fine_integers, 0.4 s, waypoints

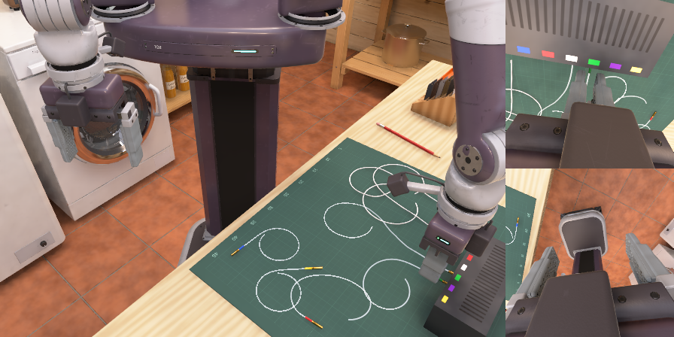R 410 -113 196, 0 0 -100, 0 -100 0, 94. L 459 397 56, -1 -3 -100, 82 -57 0, 14. Camera 874 172 582, -76 -9 -65, -11 99 -1
40952,-11278,19635,31397,0,-34,9400,45864,39667,5552,27693,14474,-348,1367

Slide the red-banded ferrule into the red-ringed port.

40981,-11319,19623,31409,2,-18,9400,50884,25645,6241,27526,14781,-432,3367
